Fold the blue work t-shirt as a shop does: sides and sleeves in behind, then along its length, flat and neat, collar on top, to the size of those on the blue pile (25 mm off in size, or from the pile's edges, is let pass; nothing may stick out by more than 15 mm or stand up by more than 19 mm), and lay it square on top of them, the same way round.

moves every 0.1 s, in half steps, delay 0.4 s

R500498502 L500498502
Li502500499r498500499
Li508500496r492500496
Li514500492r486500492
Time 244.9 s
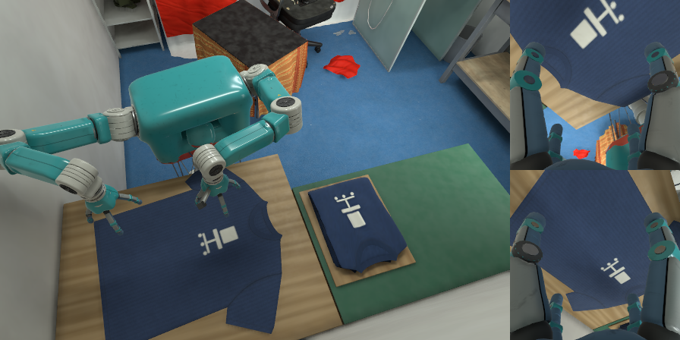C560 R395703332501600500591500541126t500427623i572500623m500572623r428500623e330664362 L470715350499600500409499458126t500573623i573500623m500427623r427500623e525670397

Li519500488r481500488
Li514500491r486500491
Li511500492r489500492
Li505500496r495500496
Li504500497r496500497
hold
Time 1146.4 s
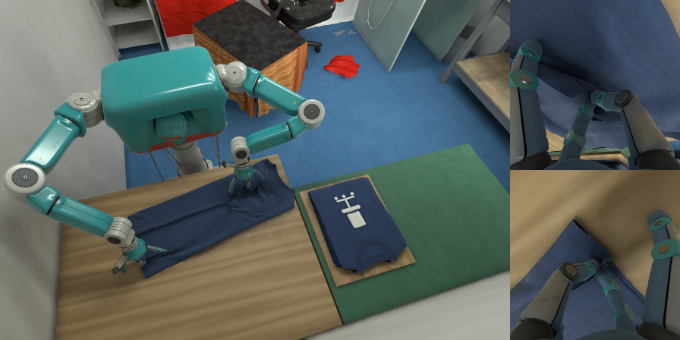C560 R397776311512597477458526587000t500497623i575500622m500511623r417500619e336681345 L493774388511597477457526587000t500503621i576500622m500494627r425500622e552703426

R497496507t500477501m500518502 L499498506504500501500t500526504m500478497
R499496506502500502500t500480502i509500493m500520504 L497496505504500501500t500524504i508500493m500475499r491500493
R497496507504500501500t500492501m500510502 L497496507504500501500t500508501i506500495m500487500r494500495
R497496507504500501500t500499500i505500496m500503500r497500498 L499496504504500501500i505500496m500496500r494500495
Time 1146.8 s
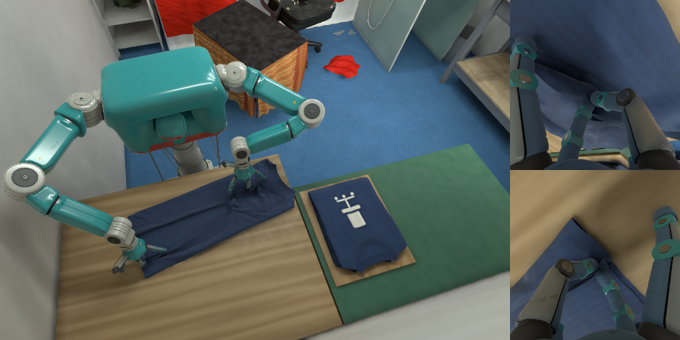C560 R397776312511597478457524587002t500493621i583500618m500509621r415500617e336681345 L493773389511597478457524587000t500504618i583500618m500494625r416500618e552702426

R497498507505500503500 L499498504505500503500t500497500m500500501r497500497
R499498506 L499498504m500501501
R499496504502500502500 L499498506504500501500
R497496505504500501500r498500498 L497496507504500501500r498500498
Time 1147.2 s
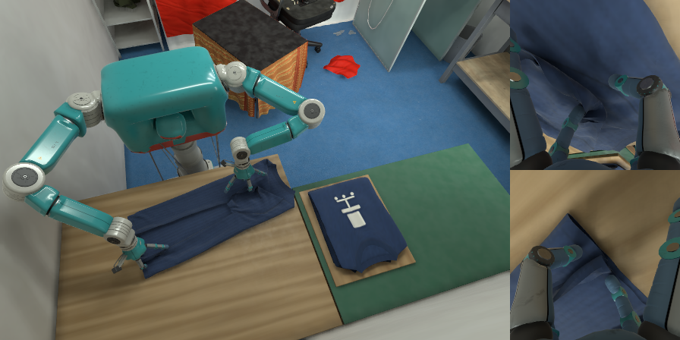C560 R396775313510598481457521588042t500472623i594500611m500527623r405500610e336680345 L492773390509598482457521588043t500529623i594500610m500473622r406500610e552702425

R497496505504500501500 L499496504502500502500r497500497
L499498504502500502500
hold
R498498502
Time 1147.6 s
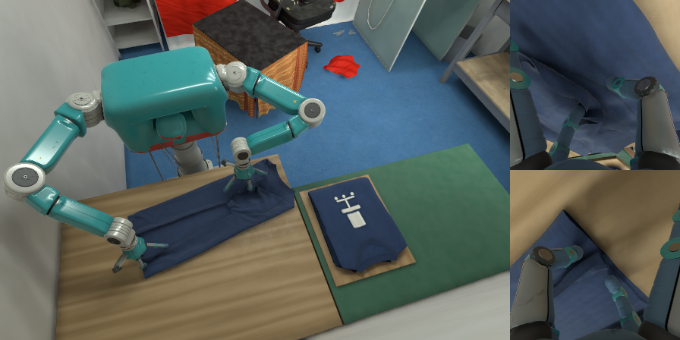C560 R396775314508598484457518588040t500473623i596500609m500527623r405500610e336681345 L492773391508599485457517588040t500527623i596500609m500473623r406500611e552701426

hold
hold
hold
hold
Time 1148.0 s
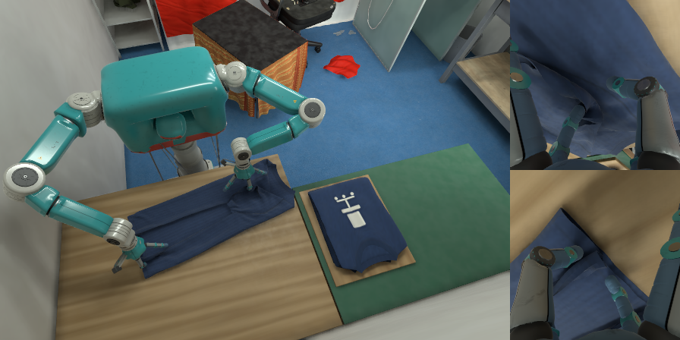C560 R396775314507599485456517588040t500473623i596500609m500527623r405500610e336681345 L492773391507599486456515589039t500526623i596500609m500473623r406500611e552701426

R500498502500500502500
R500498502502500502500
L500496500502500502500
R500498502504500501500 L500496500504500501500
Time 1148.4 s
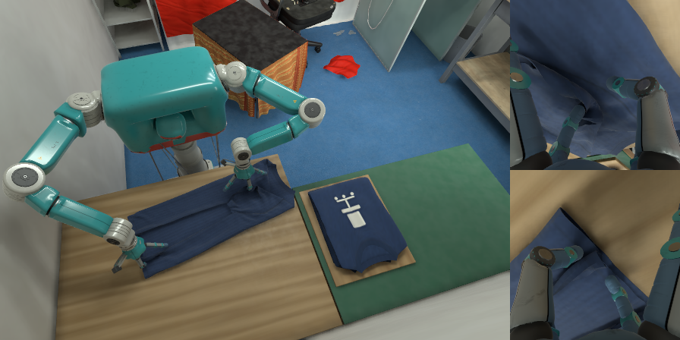C560 R395775314507599485456516588040t500473623i596500609m500527623r405500610e336681345 L492773391507599486456515589039t500526623i596500609m500473623r406500611e552701426

R500498502507500503500 L500498502504500501500
R500498502507500503500 L499498504507500503500
R498498502509502505500 L499498506509500505500
R498500502509502505500 L497496507509500505500e500492498
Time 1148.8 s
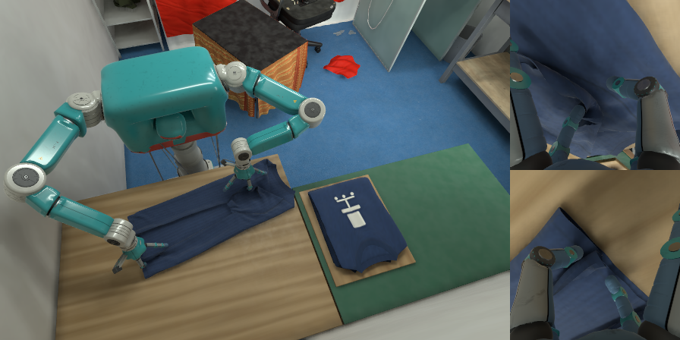C560 R396776314506599487456515589040t500473623i596500609m500527623r405500610e337681344 L492773391506599487456514589039t500526623i596500609m500473623r406500611e552701426

R498500502509500505500 L497498509509500503500
R499498504511500504500 L497498509509500503500
R497498507511500504500 L498498510509500505500
R497498507511500504500 L498498512509500505500
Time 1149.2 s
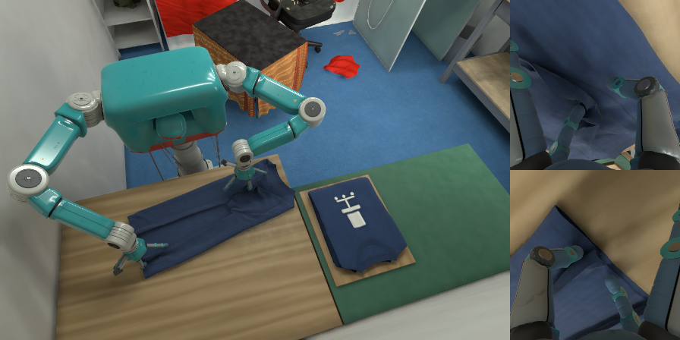C560 R395776315503600493457508590040t500473623i596500609m500527623r405500610e338682344 L491773392503600493456508589039t500526623i596500609m500473623r406500611e552701426

R497498507509500505500 L496498517509500505500
R496496511507500505500e510498497 L495498519509500505500
R491496520507500503500e500492500 L491500524509500503500e502500502
R486496526504500501500 L490500528509500503500
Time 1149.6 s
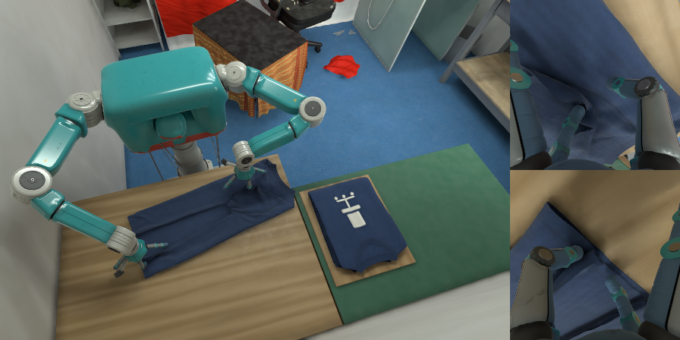C560 R395776316500600501456499590040t500473623i596500609m500527623r405500610e340684344 L491773394500600499456501590039t500526623i596500609m500473623r406500611e552700426

R481500533504500501500 L490498528509500505500
R481496533504500501500 L492496526509500505500
R483496533502500502500 L491496524509500505500
R486496528502500502500 L493496519507500503500
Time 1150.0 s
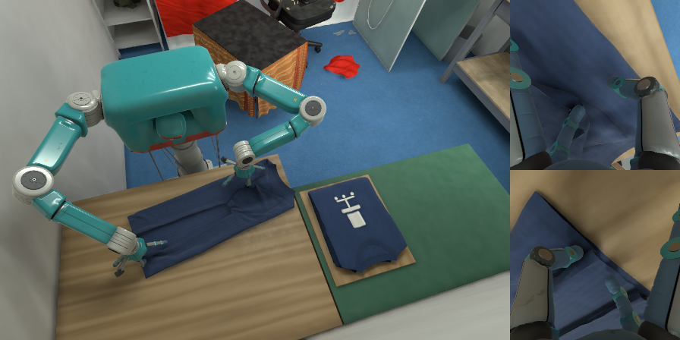C560 R393776320497600507456492590040t500473623i596500609m500527623r405500610e340683344 L489774399497600507456492590039t500526623i596500609m500473623r406500611e553700426

R489490524 L494488517507500503500
R491482520 L494480515507500503500
R492476515 L494476511504500501500
R494474511 L495476509504500501500
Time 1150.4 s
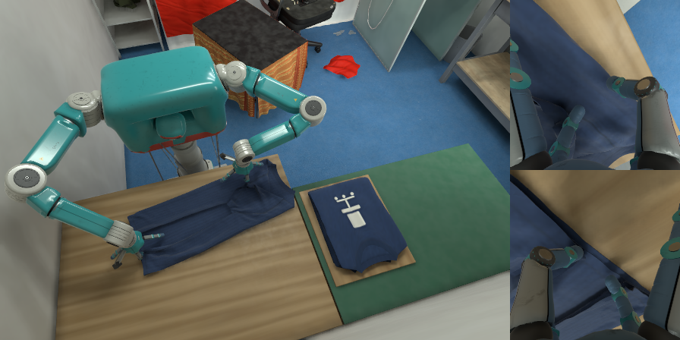C560 R390776326496600509456490589040t500473623i596500609m500527623r405500610e337681344 L487773403494599512456486589039t500526623i596500609m500473623r406500611e553700427

R497476509 L497478505504500501500
R497480507 L499482504
R499486504 L501488504502500502500
R500490502 L500492502
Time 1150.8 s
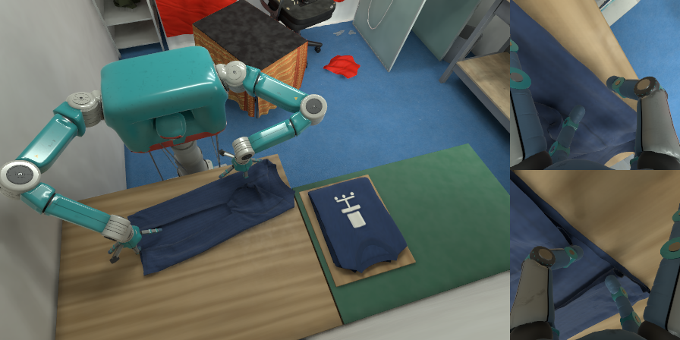C560 R388773329495599509457490589040t500473623i596500609m500527623r405500610e334679345 L486770406492598516457482588039t500526623i596500609m500473623r406500611e553699428

hold
hold
hold
L500496500
